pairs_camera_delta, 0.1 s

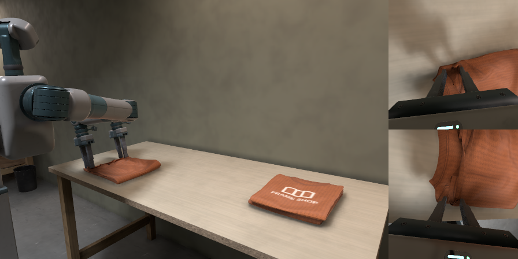R -568 198 1515, 20 98 5, 75 -13 -65, 42. L -430 159 1690, 20 98 5, 75 -13 -65, 42. Base. Camera 503, -3 -98 -19

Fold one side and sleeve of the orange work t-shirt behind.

R: position x=-7 y=-3 z=+5 rotation rx=+1.0 ry=-0.2 rz=+0.9 grip=+4 | L: position x=-7 y=-3 z=+5 rotation rx=+0.7 ry=-0.2 rz=+1.0 grip=+3 | base forward=+0 left=+0 turn_left=+0.0
